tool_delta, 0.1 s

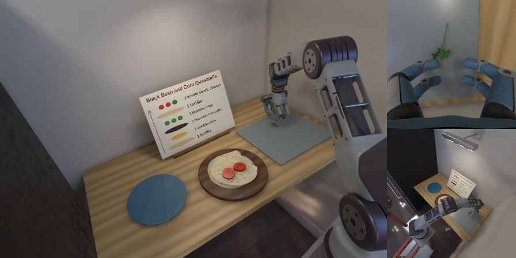R 332 662 974, 0 100 0, -36 0 93, 42, tips 18 -29 132, 18 29 132, -18 28 132, -18 -29 132. Camera 698, -8 57 82, 99 14 0

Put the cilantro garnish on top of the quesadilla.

R530496482500500500504t500498499i500502499m500502499r500498499
